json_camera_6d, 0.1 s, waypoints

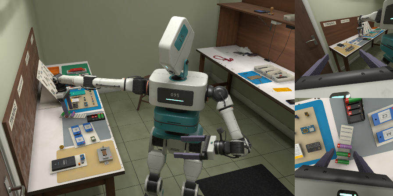R -574 94 1939, 15 88 45, -7 47 -88, 80. L 157 233 1267, -92 5 39, 34 -42 84, 128. Base. Camera 1035, -1 -88 -47
{"right": {"position": [-0.574, 0.094, 1.939], "rotation": [0.986, -0.099, -0.134, -0.073, 0.466, -0.882], "gripper": 0.080}, "left": {"position": [0.157, 0.233, 1.267], "rotation": [-0.205, -0.908, -0.366, 0.336, -0.417, 0.845], "gripper": 0.128}, "base": [0.000, 0.000, 0.000]}

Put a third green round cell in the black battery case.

{"right": {"position": [-0.574, 0.107, 1.945], "rotation": [0.987, -0.095, -0.131, -0.071, 0.473, -0.878], "gripper": 0.080}, "left": {"position": [0.158, 0.233, 1.267], "rotation": [-0.205, -0.907, -0.366, 0.336, -0.417, 0.845], "gripper": 0.128}, "base": [0.000, 0.000, 0.000]}
